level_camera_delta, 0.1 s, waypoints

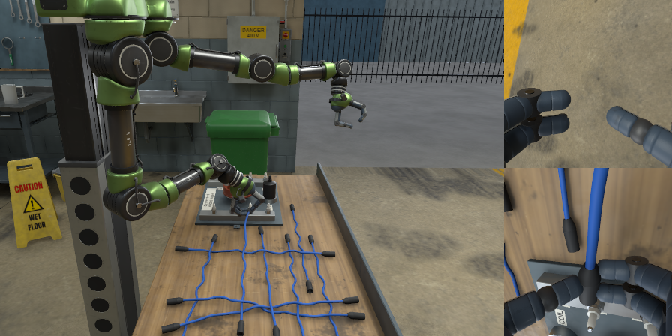R 0 669 1252, 24 96 13, -97 25 -6, 9, tips 0 -12 127, 12 15 130, -12 13 131. L 428 387 1482, 54 73 -43, -82 56 -8, 29, tips 0 24 130, 12 -23 131, -12 -23 131. Base. Camera 750, 0 36 93, 100 -1 0

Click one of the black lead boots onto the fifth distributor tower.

R508480513489493476491t500517489i500481488m500481486 L500500500500500501501t500500500i500501499m500501499 B500499500
